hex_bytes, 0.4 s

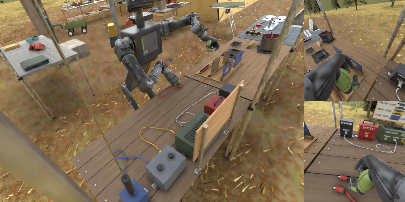R 137 772 1099, 39 89 24, 51 1 -86, 10, tips 17 29 107, 18 65 108, 6 44 74, -10 40 66, -21 39 59. L 425 559 1181, 12 88 -45, -96 0 -27, 10, tips 17 -29 106, 17 -65 108, 6 -44 74, -10 -40 66, -22 -40 59. Base. Camera 827, -7 65 76, 99 11 0

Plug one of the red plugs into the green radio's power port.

7CD7C58EA8708166F9E4E800800800800800800800800800800800800800800800806806801800800800E3F800800800800800800800800800800800800800800800800800800
